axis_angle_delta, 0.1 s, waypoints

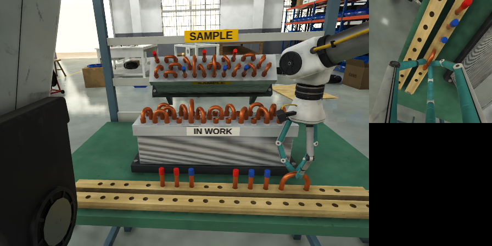R 442 -421 49, 0 0 -100, 100 -1 0, 9, tips 0 -20 199, 5 3 199, -5 3 199. Base. Camera -121 -179 405, 93 9 -36, 8 -100 -3

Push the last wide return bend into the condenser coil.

position: 0.2 0.0 6.5; rotation: 0.51 -0.19 0.84 0.7; gripper: 0.0; thumb: 0.0 0.3 0.0; index: -0.2 -0.1 0.0; middle: 0.2 -0.2 0.0
